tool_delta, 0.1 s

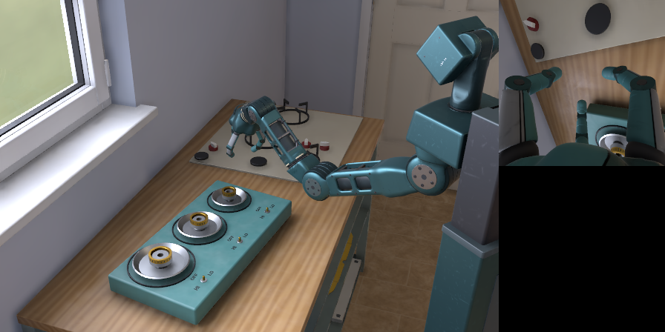R -37 871 1668, -17 92 35, 41 39 -83, 71, tips 0 -44 152, 38 22 153, -38 22 153. Base. Camera 1004, 0 49 87, 100 1 0

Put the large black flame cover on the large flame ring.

R551481507504504509501t500500500i500500500m500501500 B500500500
